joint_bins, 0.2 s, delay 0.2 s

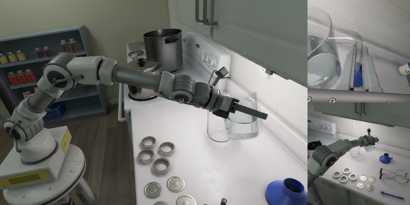R joints 25 47 10 61 17 8 128, 820 -250 262, 88 -17 -44, 0 -93 38, 10. Torso joints 321. Camera 488 -666 613, 6 86 -51, 98 -14 -12

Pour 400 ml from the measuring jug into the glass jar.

113 123 110 135 128 120 133 0 128
